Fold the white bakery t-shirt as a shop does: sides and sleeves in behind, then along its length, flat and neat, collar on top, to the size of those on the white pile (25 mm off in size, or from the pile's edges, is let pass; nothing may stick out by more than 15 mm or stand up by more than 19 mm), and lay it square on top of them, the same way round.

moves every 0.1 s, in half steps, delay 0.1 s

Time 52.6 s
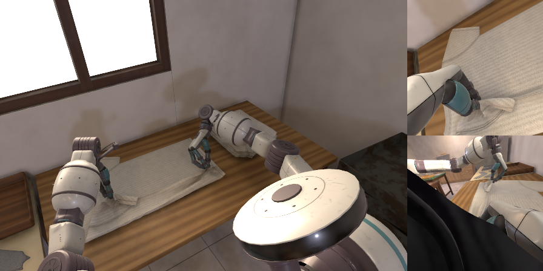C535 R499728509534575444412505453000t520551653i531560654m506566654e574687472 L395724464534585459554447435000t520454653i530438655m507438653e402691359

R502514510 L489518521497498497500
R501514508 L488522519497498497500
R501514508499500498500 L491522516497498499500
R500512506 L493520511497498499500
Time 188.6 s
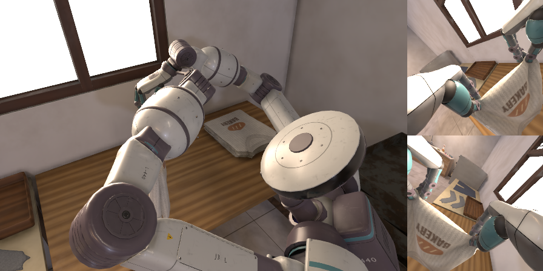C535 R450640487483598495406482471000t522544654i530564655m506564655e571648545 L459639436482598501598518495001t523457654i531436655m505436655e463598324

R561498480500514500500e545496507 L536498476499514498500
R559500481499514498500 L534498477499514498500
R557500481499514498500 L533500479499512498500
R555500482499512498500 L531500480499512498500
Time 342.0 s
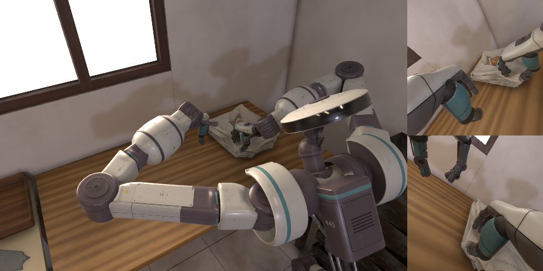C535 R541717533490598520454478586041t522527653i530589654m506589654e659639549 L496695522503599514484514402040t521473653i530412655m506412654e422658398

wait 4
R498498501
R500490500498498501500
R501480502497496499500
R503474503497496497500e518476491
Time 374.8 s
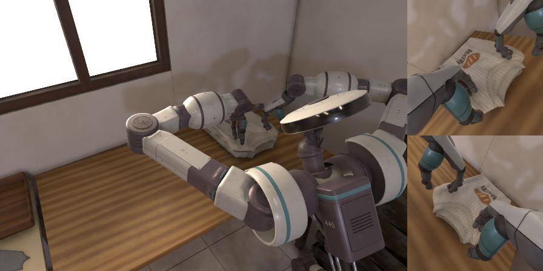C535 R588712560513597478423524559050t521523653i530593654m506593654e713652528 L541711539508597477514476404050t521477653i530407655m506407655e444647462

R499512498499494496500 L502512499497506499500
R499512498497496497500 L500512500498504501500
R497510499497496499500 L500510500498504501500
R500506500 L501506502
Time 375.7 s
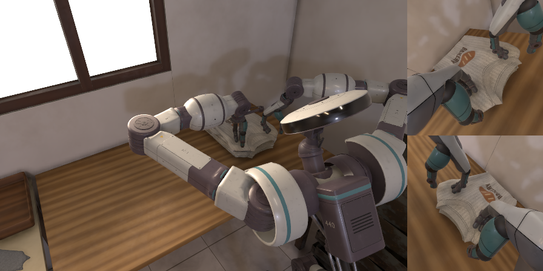C535 R588716560516596477420526554050t521523653i530593654m506593654e712653529 L542715539507596474509473404050t521477653i530407655m506407655e445649464

R501504502 L503504501
R500504500 L503506501
R500504500
L500502500
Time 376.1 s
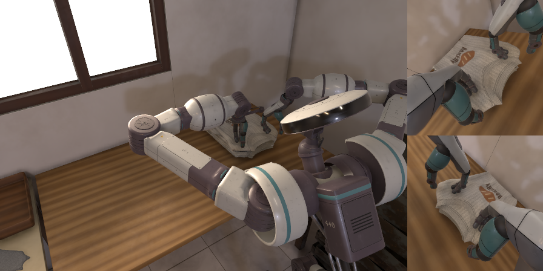C535 R588717560516596477420526554050t521523653i530593654m506593654e712654529 L543716539507596474509473404050t521477653i530407655m506407654e445649464

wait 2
R503500501m500500501 L503502501
R505500502 L505502502
R506502504 L506500504
R506502504 L508500504
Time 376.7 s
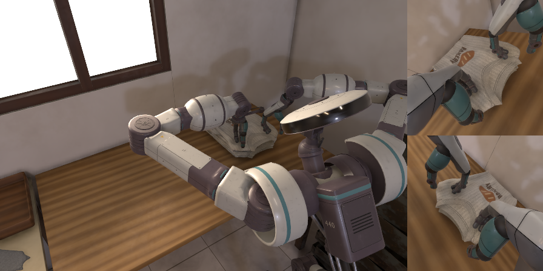C535 R589717560516596477420526554050t521523653i530593654m506593655e712654529 L543716540507596474509473404050t521477653i530407655m506407654e446649465

R508502504 L508502505
R508502504 L508502505
R506502504 L508500504
R506502504 L508500504
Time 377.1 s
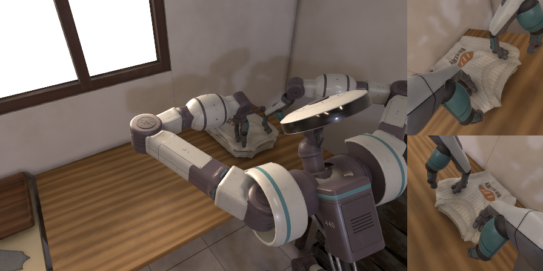C535 R590717561516596477420526554050t521523653i530593654m506593655e713655529 L545716541507596474509473404050t521477653i530407655m506407654e447650466

R505502502m500500499 L506500504
R505502502 L506502504
hold
hold
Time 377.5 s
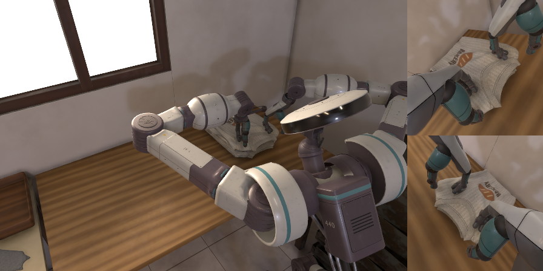C535 R591717561516596477420526554050t521523653i530593654m506593654e714655528 L546716541507596474509473404050t521477653i530407655m506407654e448650468

hold
R500500500
Rm499500501
L500502500
hold
R501500502 L500502500
L503504501
L503504503
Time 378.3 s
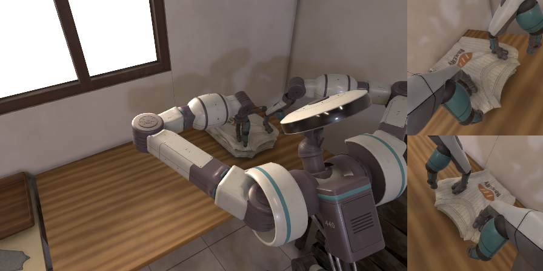C535 R591717562516596477420526554050t521523653i530593654m505593655e714655528 L546716541507596474509473404050t521477653i530407655m506407654e448650468

R503502501 L503502503
Rm500501500 L506502504
L508502505e507494508
Re499492498 L508502505e506494504
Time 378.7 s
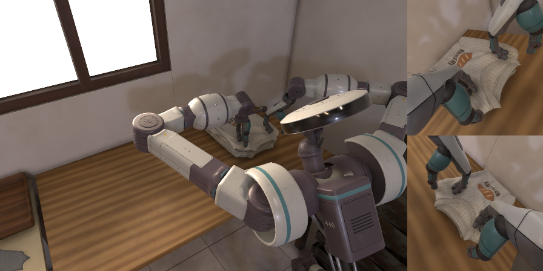C535 R591717562516596477420526554050t521523653i530593654m505593655e714655528 L547717542507596474509473404049t521477653i530407655m506408654e449649469

R503500501m501500500 L508502505
L509500507m501498501
L509502507m501497501
R501502502 L507500508
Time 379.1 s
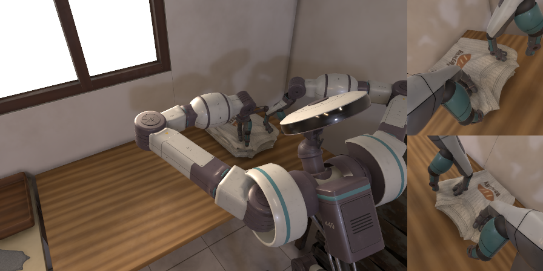C535 R592717562516596477420526554050t521523653i530593654m506593655e714654528 L549717543507596474509473404049t521477653i530407655m506408654e450649471

L506502504m500497501
hold
Rm499500500
hold
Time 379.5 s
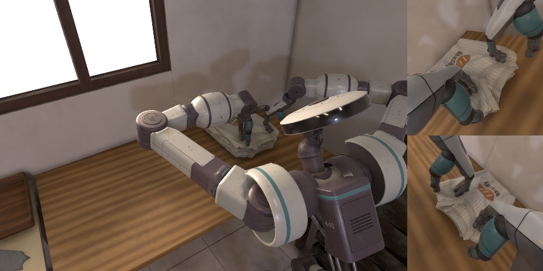C535 R592717562516596477420526554050t521523653i530593654m506593655e714654528 L550717544506596474509473404049t521477653i530407655m506407655e451649471

hold
Lm500497501
R501498502 Li500499500
R501490502 Lm499497501
R500484500 L501498502
R500480500 L500492500
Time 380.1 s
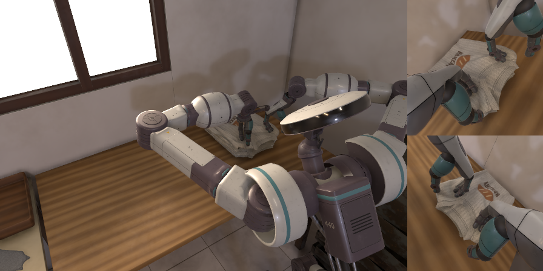C535 R592715562516596477420526554050t521523653i530593654m505593655e714654527 L550717544507596474509473404050t521477653i530407654m505407655e451649471

R501476502500502500500 L500486500m500497500
R501474502 L498480501
R501474502 L498476501499498498500m500500499
R501474502 L497476499501498497500m500502500
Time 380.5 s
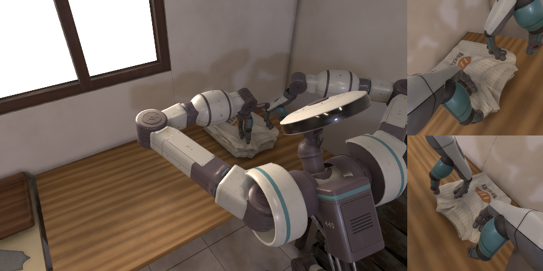C535 R592710562516596477421526555050t521523653i530593654m505593655e714653527 L550713544507596474509473404051t521477653i530406654m505404655e451648471

R501472504 L496474499e497484491
R503470508501502502500 L493470498502498499500e498478490
R503470509 L491468499
R504472511 L489470498499498498500
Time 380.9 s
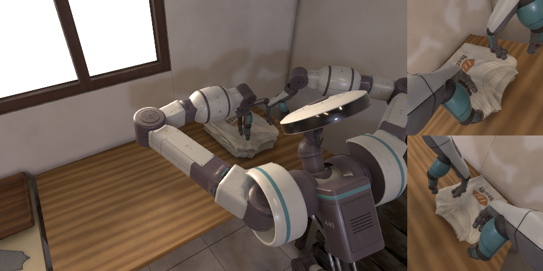C535 R592704564515596477421525556050t521523653i530593654m505593655e714651527 L548706544508596475510474404050t521477653i530406654m505406655e450644468

R504472516 L484468497501498497500
R505474519e497484499 L477470496501498497500
R506476521 L472468493501498497500
R507476525502502499500 L465468491
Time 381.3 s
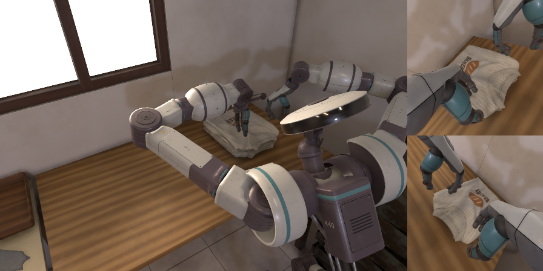C535 R593698568515596477421525556050t521523653i530593654m505593655e714648527 L544699543511597476511475404050t521477653i530406654m505406655e446642464

R511478530 L461472491500498500500
R510480535501500502500 L456476490499496498500
R511484536 L452480490e474496456
R511486536500502500500 L447482489e475494456
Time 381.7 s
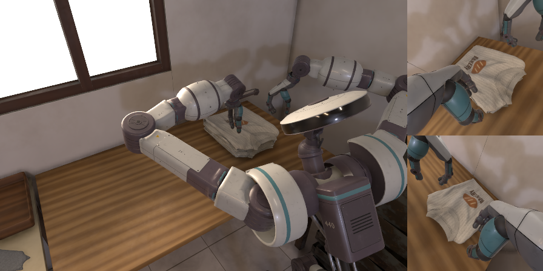C535 R596693575514597478421524557050t521523653i530593654m505593655e713648527 L534694541512596477513475404050t521477653i530406654m505406655e441642455

R511486536 L447482488502498499500
R512486538 L447484488
R511490536 L449490489
R510492535 L452492490499500498500
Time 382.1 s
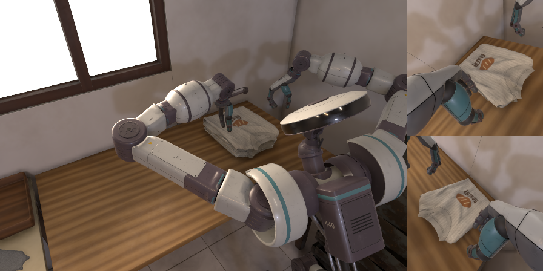C535 R598690583514596477422524557050t521523653i530593654m505593655e712647528 L523691538513597478514476404050t521477653i530406654m505406655e436643446

R507496525 L463494492
hold
R501500502
hold
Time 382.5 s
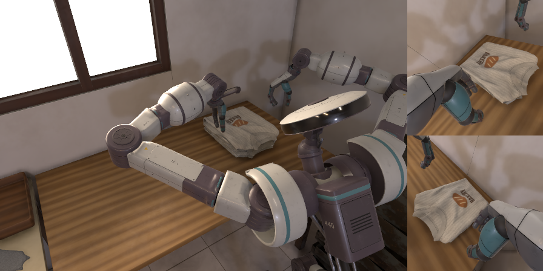C535 R599690586514596477422524557050t521523653i530593654m505593655e711647529 L518690537514596478513476404050t521477653i530406654m505406655e434645442

L500500500
R491502499501502502500t500496500i500504500m500503500
R478508497503502501500t500495500i500505500m500505500
R467514497505504502500e484496510
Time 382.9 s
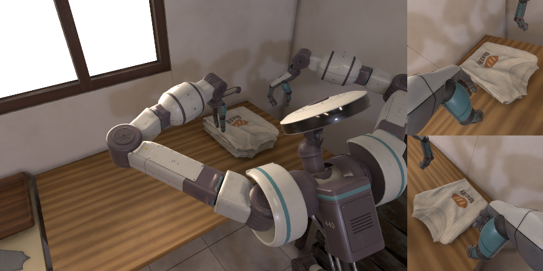C535 R597691586513597478422524558055t521520653i530596654m505596655e710648529 L518690537513596477513476404050t521477653i530406654m505406655e434644442

R461518499505504502500e484494510
R459522498505506502500e484494510
R454524497506506504500
R454526497508506504500
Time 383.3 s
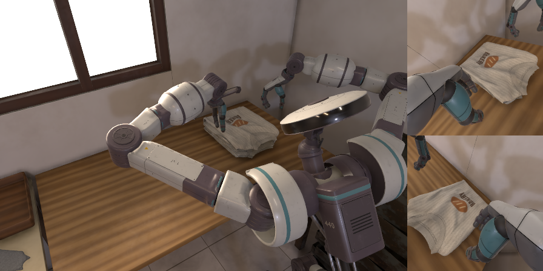C535 R588695586510598481424520562059t521518653i530598654m505598655e706646532 L518690537513596477513476404050t521477653i530406654m505406655e434644442

R454528497508508504500
R456530497508508504500
R458530496510508505500
R463530497510508505500
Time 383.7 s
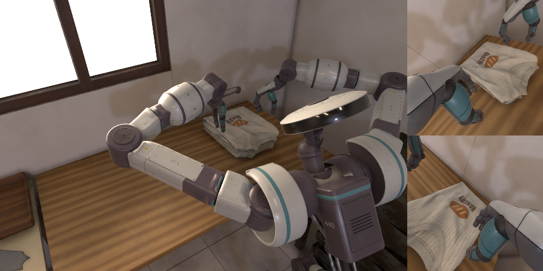C535 R578702585507599487428514568059t521518653i530598654m505598655e701648535 L518690537513596477513476404050t521477653i530406654m505406655e434644442

R467532497508508505500e484498508
R471534498508508504500e488500507 Le499496498
R476532498508508504500
R480528499508508504500
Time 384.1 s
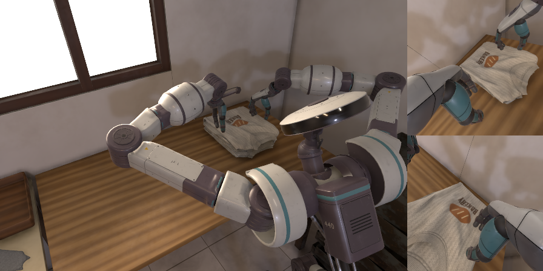C535 R571708585504600492432508573059t521518653i530598654m505598655e698648537 L518690537513597478513476404050t521477653i530406654m505406655e434644442

R488532496508506504500
R491526499508506504500
R493524498506506504500
R495522498505506502500
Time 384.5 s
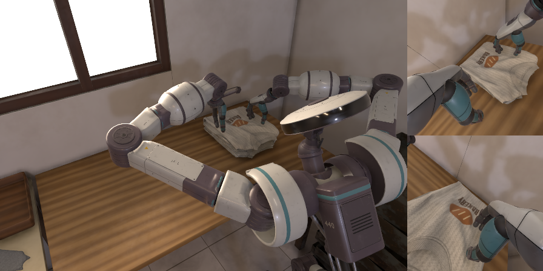C535 R569715585501600497435503576059t521518653i530598654m505598655e698651538 L518690537513596477513476404050t521477653i530406654m505406655e434644442

R497520499505504502500
R500514500
hold
R500500500500502500500
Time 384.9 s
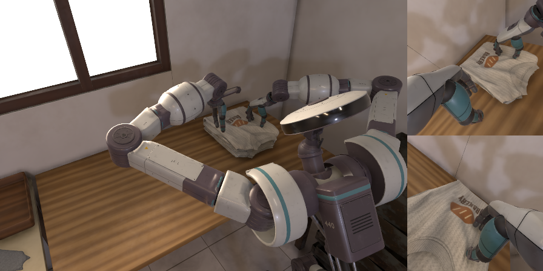C535 R569718585500600500437500577059t521518653i530598654m505598655e698653538 L518690537514596477513476404050t521477653i530406654m505406655e434644442

hold
hold
hold
R500502500
hold
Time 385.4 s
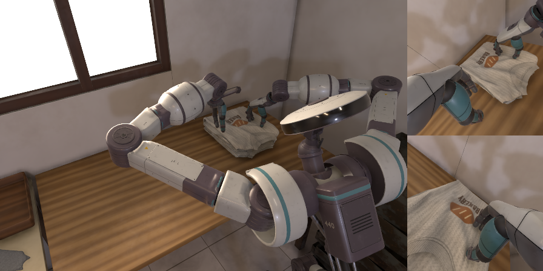C535 R569717585500600500437500578059t521518653i530598654m505598655e698653538 L518690537514596477513476404050t521477653i530406654m505406655e434644442

R500502500
R503502501
R503502503
R503502503
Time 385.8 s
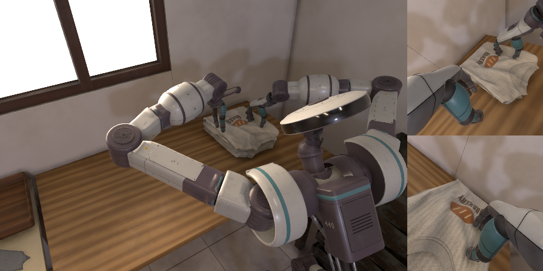C535 R569718585500600500437500578059t521518653i530598654m505598655e698653538 L518690537514596477513476404050t521477653i530406654m505406655e434644442

R505502502e503492497
R508502504e505494496
R508500505 L500500500
R508500505
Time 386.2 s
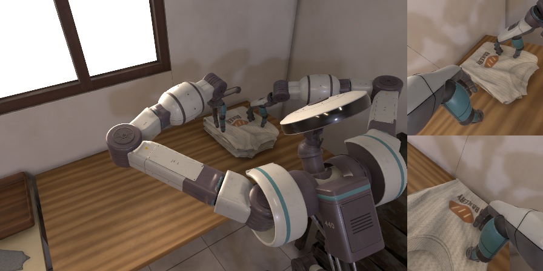C535 R570718586500600500437500578059t521518653i530598654m505598655e699652537 L518690537514596477513476404050t521477653i530406654m505406655e434644442

R508498505
R508500504
R505500502
hold
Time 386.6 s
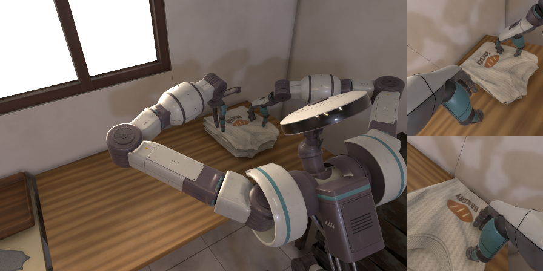C535 R572718587500600500437500578059t521518653i530598654m505598655e700653537 L518690537514596477513476404050t521477653i530406654m505406655e434644442

hold
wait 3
R500492500499498498500
R500482500497496499500
R500476500496496499500
